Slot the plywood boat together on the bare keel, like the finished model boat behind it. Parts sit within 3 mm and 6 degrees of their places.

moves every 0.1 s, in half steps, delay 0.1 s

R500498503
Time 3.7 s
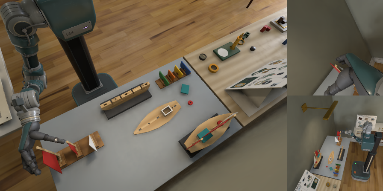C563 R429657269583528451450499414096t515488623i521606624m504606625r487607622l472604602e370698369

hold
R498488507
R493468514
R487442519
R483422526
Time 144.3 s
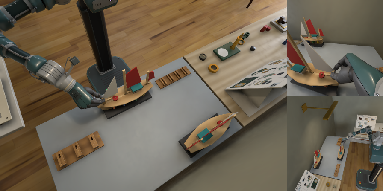C563 R464671331555579527545499410000t515540625i516556626m507545563r490543556l478542551e354623380

R498508504
R500506503
hold
hold
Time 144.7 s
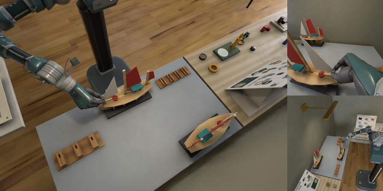C563 R464672331555579527545499410000t515540625i516556626m507545563r490543556l478542551e354623380

hold
R503504503500502503500
R503508503500504503500
R503510503
R501514504
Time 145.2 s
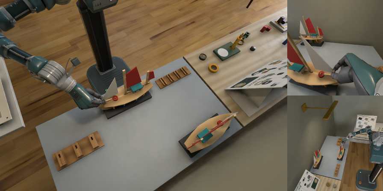C563 R464672331555580526543500410000t515540625i516556626m507545563r490543556l478542551e354624379

R501514504
R501512504
R501510502
R501508502
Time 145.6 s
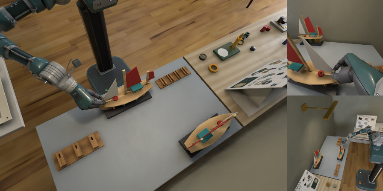C563 R464675331555579526543500410000t515540625i516556626m507545563r490543556l478542551e355624379

R501506504
hold
hold
hold
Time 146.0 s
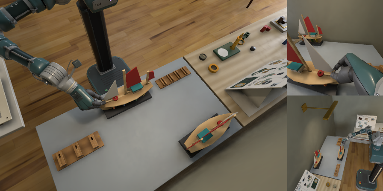C563 R464675331555579526543499410000t516540625i516556626m507545563r490543556l478542551e355624379

R502502506497500503500t501515494i503484494
R502502506495500504500t501516494i503483493
hold
hold
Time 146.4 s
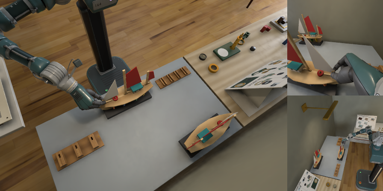C563 R464675331554581524543498410000t516540625i516555626m507545563r490543556l478542551e355624379

hold
Rt501508497i502492497
R503504503t501500500i501500500
Rt500499500i500501500
Rt500499500i499502500
Rt500498500i499502500
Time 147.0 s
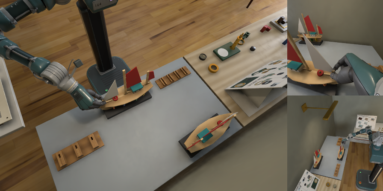C563 R464676331554581524543499410000t516538625i516557626m507545563r490543556l478542551e355624379

R501498504t500498500i500503500
Rt499491499i499508499m500500503r500498504l500499503
Rt499487500i499513500m500500505
Rt500485500i499513500m500497506r500498507l501498506
Rt500490500m500499506r500500504l500499504
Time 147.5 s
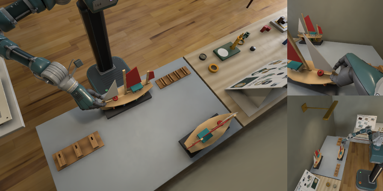C563 R464676331554581524543499410012t515528625i516567625m507544567r490541559l478541553e355624379

Rm499500506r500500503l500500503
Rr500500502l500500502
Rr500500502
Rm500500502r500500502
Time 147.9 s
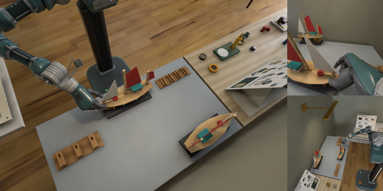C563 R464676331554581524543498410022t515521625i515573626m506543573r490541563l478540557e355624379

R496496501r500500502l501500501
R489490496
R479486492r500499501
R474482488l500499501
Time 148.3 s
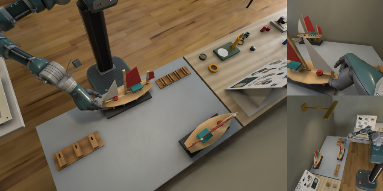C563 R462675330554581524543499410022t515521624i515573626m506543574r490541565l479540559e354624380

R467478484
R460474479
R457474479
R461476483
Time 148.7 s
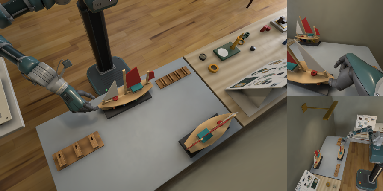C563 R454670325554581524543498410022t515521624i515573626m506543574r490540566l479539559e351621383

R474480488
hold
hold
R501500504
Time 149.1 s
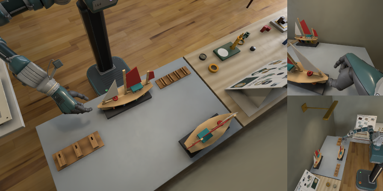C563 R450668323554581524543498410022t515521624i515573626m506543574r490540566l479539559e349620385

hold
hold
hold
hold
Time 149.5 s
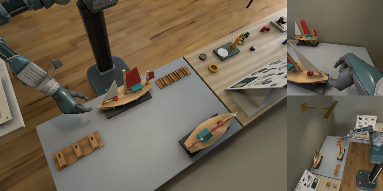C563 R450668323554581524543499410022t515521624i515573626m506543574r490540566l479539559e349620385

hold
hold
hold
hold
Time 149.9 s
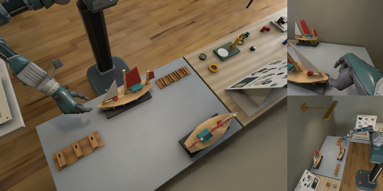C563 R450668323554581524543499410022t515521624i515573626m506543574r490540566l479539559e349620385

done
